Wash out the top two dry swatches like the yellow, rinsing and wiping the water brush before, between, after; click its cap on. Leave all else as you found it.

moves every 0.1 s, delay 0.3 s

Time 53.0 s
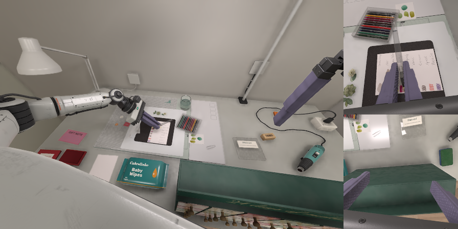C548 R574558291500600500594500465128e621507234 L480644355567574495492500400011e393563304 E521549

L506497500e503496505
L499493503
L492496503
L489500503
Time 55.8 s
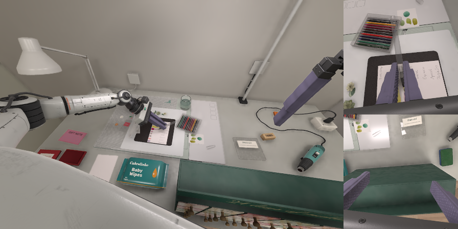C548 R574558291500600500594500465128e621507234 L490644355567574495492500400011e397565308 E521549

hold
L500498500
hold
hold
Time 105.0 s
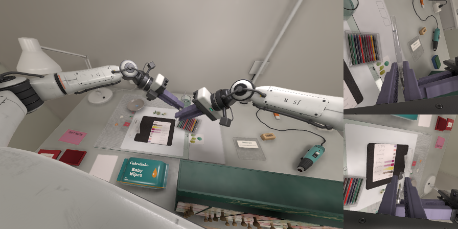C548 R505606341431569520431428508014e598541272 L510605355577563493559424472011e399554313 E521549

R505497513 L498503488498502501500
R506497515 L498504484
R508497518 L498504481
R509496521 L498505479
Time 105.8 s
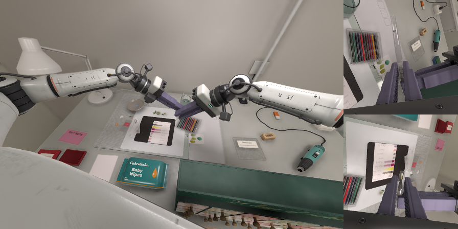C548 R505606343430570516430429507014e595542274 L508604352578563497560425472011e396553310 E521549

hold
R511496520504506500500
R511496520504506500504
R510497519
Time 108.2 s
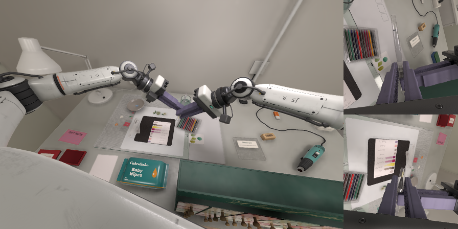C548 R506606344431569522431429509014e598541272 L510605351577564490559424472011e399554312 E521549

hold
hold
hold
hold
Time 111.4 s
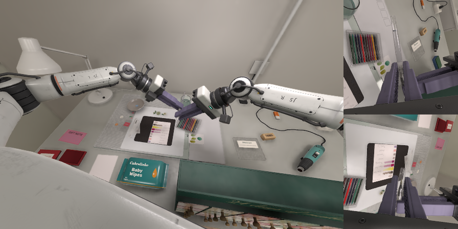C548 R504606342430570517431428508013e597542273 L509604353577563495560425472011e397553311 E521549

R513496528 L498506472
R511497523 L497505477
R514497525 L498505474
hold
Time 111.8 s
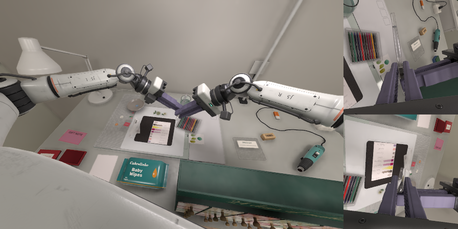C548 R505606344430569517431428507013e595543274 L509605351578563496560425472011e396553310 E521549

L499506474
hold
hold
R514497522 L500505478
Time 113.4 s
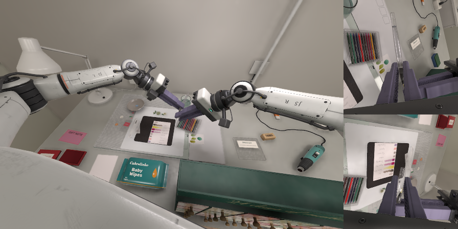C548 R505606341431569522431428508013e599540271 L510605355577564490559424473010e401554314 E521549

hold
hold
hold
hold
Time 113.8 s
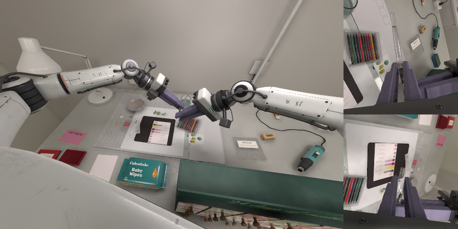C548 R505606341431569522431428508013e599540271 L510605355577564490559424473010e401554314 E521549

hold
L503500508
L506500518500500501500
L503503532501499504500
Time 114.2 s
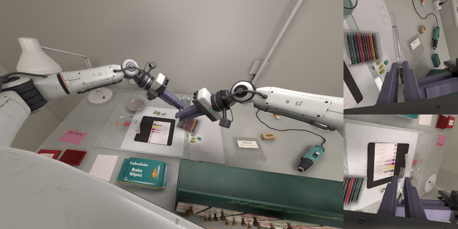C548 R505606341431569522431428508013e599540271 L510605354577564490559424473010e401554314 E521549

L497508543502499506500
L490513548503499509500
L484516548503498511500
L474518541503498512500
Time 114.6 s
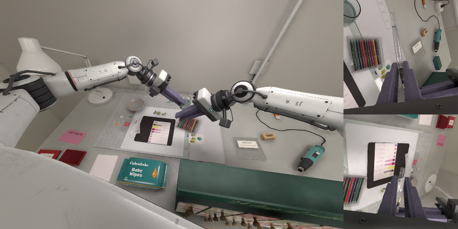C548 R505606341431569522431429508013e599540271 L512605363575565491561426473010e407555317 E521549

L465520533504498513500
L456521522504498513500
L452521512504498512500
L449521506503498512500e480494495
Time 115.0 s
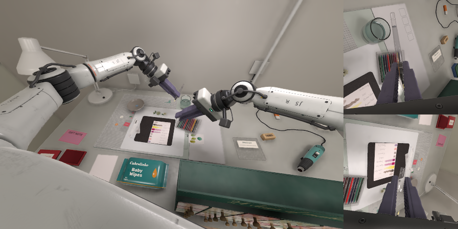C548 R505606341431569522431429508013e599540271 L504612382565576494572437472010e421553323 E521549

L450522501503498512500
L454523492503499513500
L459525482503499515500
L469525469503498515500
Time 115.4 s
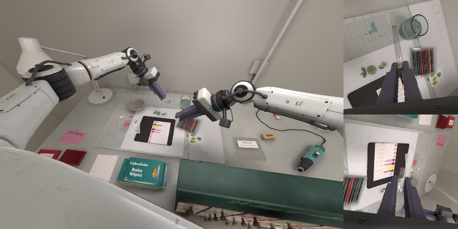C548 R505606341431569522431428508013e599540271 L484621389549587500583453471010e418551322 E521549

L480523459503498513500
L488522454503499513500
L492521452502499512500
L494520452502498511500
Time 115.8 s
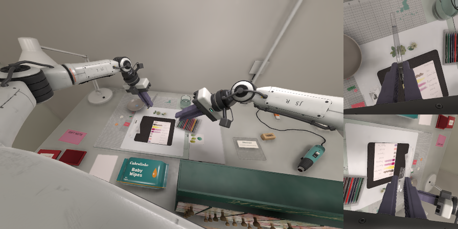C548 R505606341431569522431428508013e599540271 L466632381529596506592474472010e405549317 E521549

L494520456502498511500
L496520470501499508500
L499520484
L499517494499500501500
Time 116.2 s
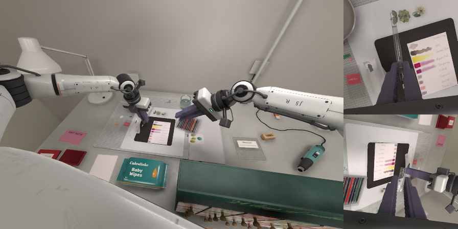C548 R505606341431569522431428508013e599540271 L461641360511599511596493473010e397548312 E521549

L500511499
L500505500
L500502500501500500510
L500501500500500500509
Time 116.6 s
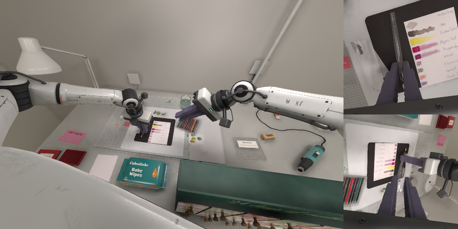C548 R505606341431569522431428508013e599540271 L460650351503599512597500474010e398551312 E521549

hold
hold
hold
hold
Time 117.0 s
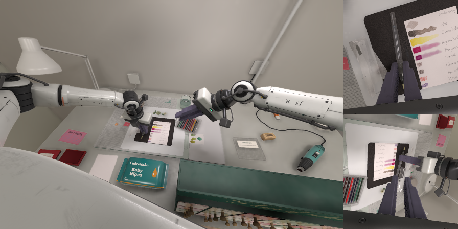C548 R505606341431569522431428508013e599540271 L460651351503599513597500474010e398552312 E521549

hold
L500501503497500501500e507497505
L501501505493500502500
L502500506492500502500
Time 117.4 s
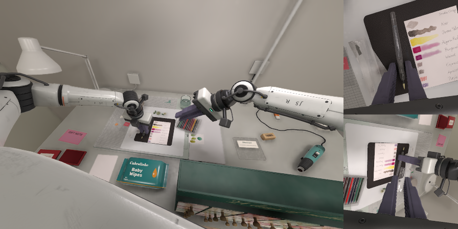C548 R505606341431569522431428508013e599540271 L460651351503599512597500474019e398552312 E521549

L502501505493500502500
hold
L501500501499500501500
hold
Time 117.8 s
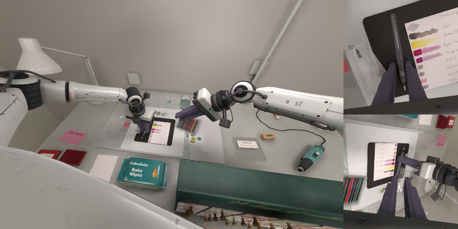C548 R505606341431569522431428508013e599540271 L461652353501600504597500474019e402552315 E521549

hold
L500500500500500500493
hold
hold
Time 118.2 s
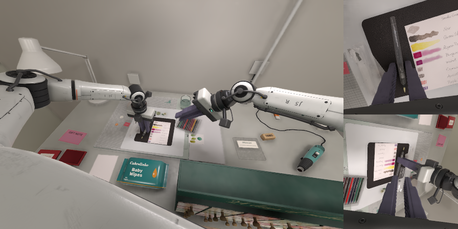C548 R505606341431569522431428508013e599540271 L461652354499600500597501474019e405552317 E521549

hold
L500500500500500500495
hold
hold
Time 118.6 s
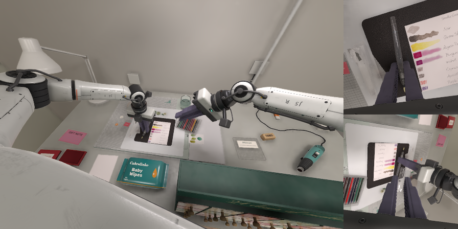C548 R505606341431569522431428508013e599540271 L461652354499600500597501474012e405552316 E521549

hold
L500500500500500500496
L500500500500500500504
hold
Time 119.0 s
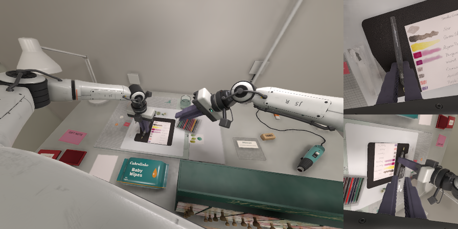C548 R505606341431569522431428508013e599540271 L461652354499600500597501474011e405552316 E521549

hold
L500499500
L500492501501502499500
L500485502501504498500
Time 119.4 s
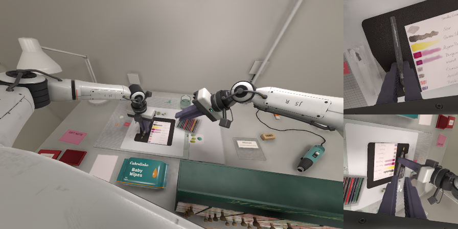C548 R505606341431569522431428508013e599540271 L461652354499600500597501474011e405552317 E521549

L501486503503509495500
L503491504504513493500
L502494504505515492500
L502496504505516492500
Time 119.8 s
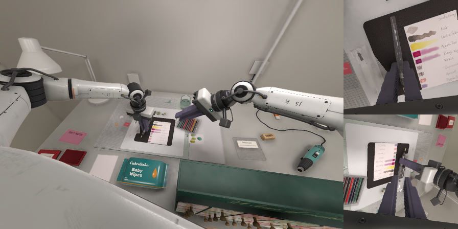C548 R505606341431569522431428508013e599540271 L461649354501600501596500471011e403551316 E521549

L502498503505516492500
L501498503505515492500
L501497503506515492500
L501497502506516492500
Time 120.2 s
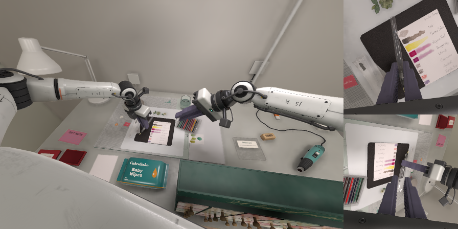C548 R505606341431569522431428508013e599540271 L462645356513599507586492450011e396549312 E521549

L500498502505516492500
L499498501505515492500
L499497501505515492500
L498497501506516492500
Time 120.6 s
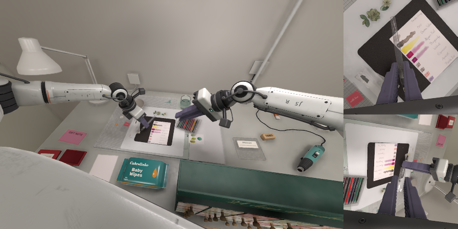C548 R505606341431569522431428508013e599540271 L463644357527596511570488430011e391549307 E521549

L497498500506516493500
L497498500505516493500
L497498500505516492500
L496498500506516492500
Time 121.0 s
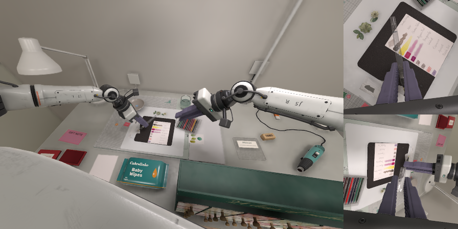C548 R505606341431569522431428508013e599540271 L462643357541591510550487414011e386550303 E521549

L495498500506516492500
L495498499505516492500
L494498499505516493500
L494499499505515493500
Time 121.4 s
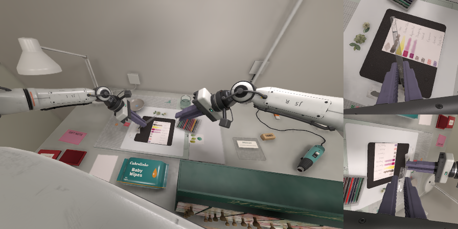C548 R505606341431569522431428508013e599540271 L460642357553584506527490404011e384551300 E521549

L495499500505513494500
L496499500504510495500
L498500500502506497500
L499500500
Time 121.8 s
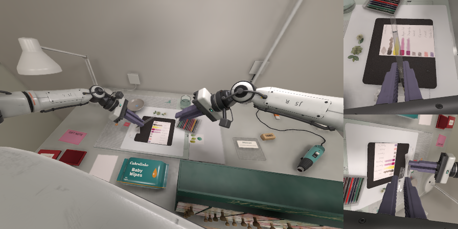C548 R505606341431569522431428508013e599540271 L458642357563577499502496400011e384554299 E521549

hold
L500500500
hold
L502504498
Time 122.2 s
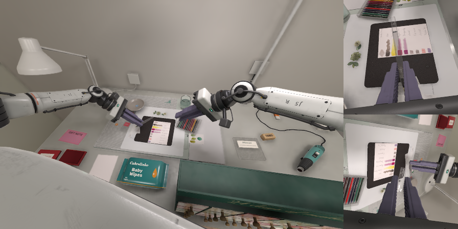C548 R505606341431569522431428508013e599540271 L457641357567574495492500400011e385556300 E521549

L504508496
L506508495
L507505495
L508502495
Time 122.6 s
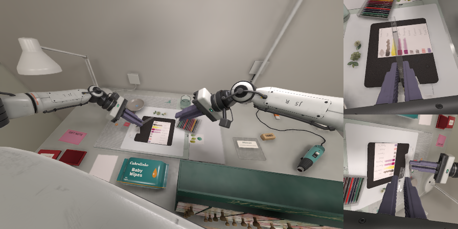C548 R505606341431569522431428508013e599540271 L457642357567574495493500400011e385556300 E521549

L508500494
L507499494
L507498494e499495501
L506494495
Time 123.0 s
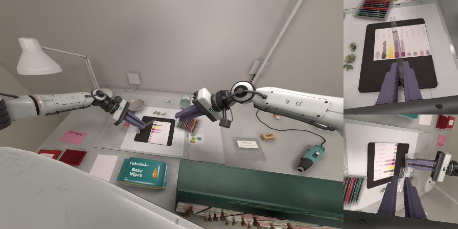C548 R505606341431569522431428508013e599540271 L460644355567574495492500400011e386557300 E521549

L502491497
L489494501
L478499506
L483505504
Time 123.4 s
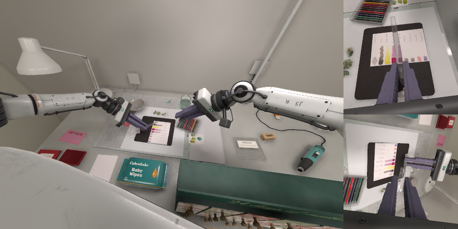C548 R505606341431569522431428508013e599540271 L463643352567574495493500400011e385555300 E521549

L496508500
R500500500 L505506498
L507503497
L508501495
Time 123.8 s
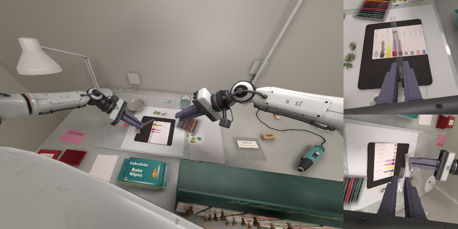C548 R505606341431569522431428508013e599540271 L457642353567574495493500400011e383554298 E521549

L509500495
L509500496
L509499496
L508495496
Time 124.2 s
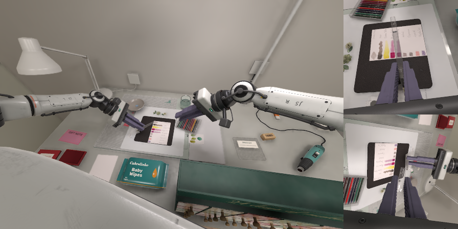C548 R505606341431569522431428508013e599540271 L460644352567574495492500400011e384555299 E521549

L508490499499499500500
L511483509496497500500
L515477520493494500500
L519473530490491500500
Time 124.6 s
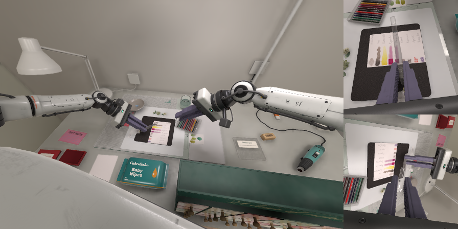C548 R505606341431569522431428508013e599540271 L464643350567574495493500400011e384555299 E521549

L522472536488489500500
L522474539487488500500
L521477538487488500500
L522479533487488500500e534495523
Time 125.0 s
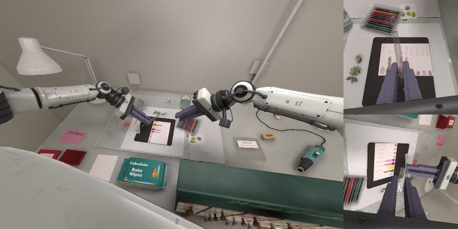C548 R505606341431569522431429508013e599540271 L470634358567574493501490401011e388554304 E521549

L522480528487488500500
L523482521487488501500
L525485515487487500500
L526486509487487500500
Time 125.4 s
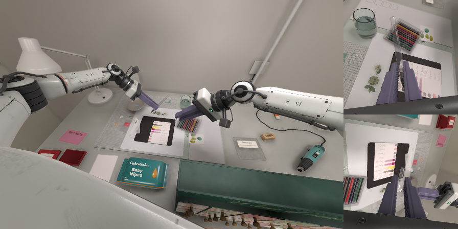C548 R505606341431569522431429508013e599540271 L480623374569572490519469407011e403554315 E521549

L526487504487488500500
L526489501487488500500
L525490498487488500500
L523491492487488500500
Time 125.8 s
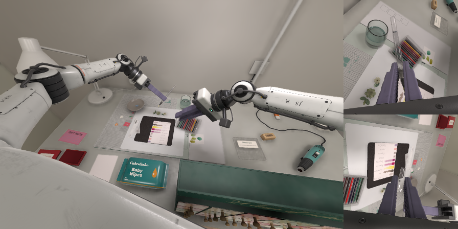C548 R505606341431569522431429508013e599540271 L490616382571570489536451421011e415552321 E521549

L520493484487488500500
L516495476487488499500
L512497470487488499500
L509499473489491500500
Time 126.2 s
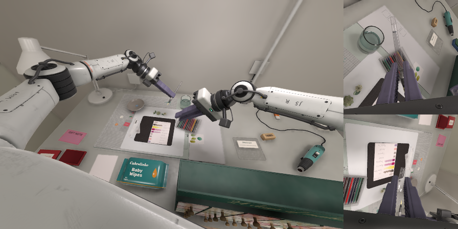C548 R505606341431569522431428508013e599540271 L502611380573567488549437440011e419550323 E521549

L506499481493494500500
L503499491496497500500
hold
L500500500
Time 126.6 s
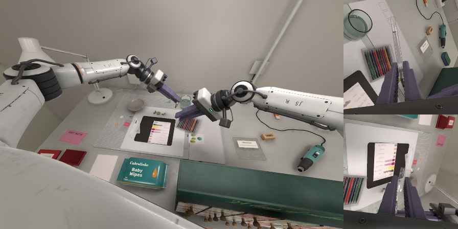C548 R505606341431569522431428508013e599540271 L508610369575565488557427462011e411549320 E521549

hold
L501499500
L504495498
L507490494
